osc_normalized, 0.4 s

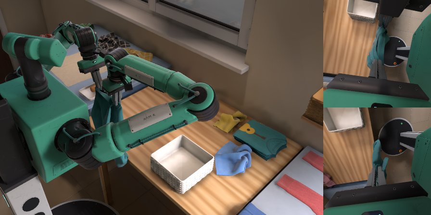R 325 -66 332, -1 14 -99, -100 -1 1, 6. L 324 60 352, 0 -28 -96, -100 0 0, 2. Base. Camera -235 -946 1114, 53 58 -62, 74 -68 0

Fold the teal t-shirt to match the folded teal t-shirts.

[0.340, 0.005, -0.168, 0.000, 0.000, -0.005, 0.91, 0.366, -0.007, -0.155, 0.000, 0.000, 0.000, 0.96, 0.000, 0.000, 0.000]
